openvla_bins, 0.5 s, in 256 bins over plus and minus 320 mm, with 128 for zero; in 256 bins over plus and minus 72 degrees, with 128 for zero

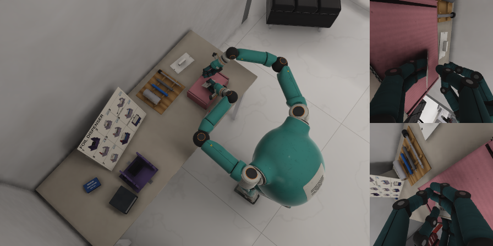R 124 -302 2057, -64 44 64, 72 2 70, 0, tips 0 -4 145, 12 6 146, -12 4 147. L 150 -241 2054, -49 -40 78, -39 -70 -60, 16, tips 0 17 146, 12 -16 147, -12 -16 146. Base. Camera 1981, -2 -33 -94

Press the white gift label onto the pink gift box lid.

128 128 128 128 128 128 0 128 128 128 128 128 128 128 128 128 129 130 131 128 128 128 33 128 128 128 128 128 128 128 128 128 128 128 128
